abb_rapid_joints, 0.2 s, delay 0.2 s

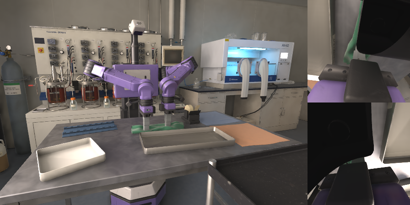R joints 101 15 66 76 -48 -86 -8, 554 -42 25, 0 0 -100, 100 -1 0, 0. L joints 108 17 57 79 -43 -81 -15, 557 77 33, 0 0 -100, -100 1 0, 0. Torso joints 716. Base. Camera 1364 -243 330, -94 28 -20, 29 96 0
T_ROB_R: MoveAbsJ [101.4,14.6,65.5,75.9,-48.1,-86.3,-8.3], vmax, fine, tool0;
T_ROB_R: g_MoveTo 0.0;
T_ROB_L: MoveAbsJ [108.0,17.5,57.5,79.3,-43.2,-81.0,-15.1], vmax, fine, tool0;
T_ROB_L: g_MoveTo 0.0;
Set_torso [716.0];
Set_base [0.0,0.0,0.0];

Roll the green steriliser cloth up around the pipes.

T_ROB_R: MoveAbsJ [100.8,13.9,65.6,74.1,-47.8,-86.6,-9.2], vmax, fine, tool0;
T_ROB_L: MoveAbsJ [107.0,16.3,57.6,76.4,-42.6,-81.6,-16.3], vmax, fine, tool0;
T_ROB_L: g_MoveTo 0.1;
Set_base [-0.1,0.0,0.0];
